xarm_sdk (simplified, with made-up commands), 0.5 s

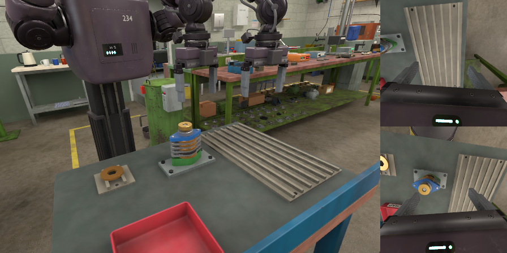R 440 60 1077, 0 0 -100, 1 100 0, 110. L 544 224 1069, 0 0 -100, 37 93 0, 110. Base. Camera 844 -336 1219, -68 61 -40, 68 73 -4
right.set_servo_cartesian([439.8, 59.9, 1077.1, -179.9, -0.1, 179.4])
right.set_gripper_position(850)
left.set_servo_cartesian([544.1, 224.4, 1068.6, -179.9, 0.0, 158.0])
left.set_gripper_position(850)
base.move(0.0, 0.0, 0.0)

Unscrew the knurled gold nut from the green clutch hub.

right.set_servo_cartesian([446.6, 12.0, 1069.1, -179.9, 0.2, 161.7])
right.set_gripper_position(499)
left.set_servo_cartesian([544.2, 224.3, 1068.4, -179.8, 0.0, 158.0])
base.move(-0.1, 0.0, 0.0)
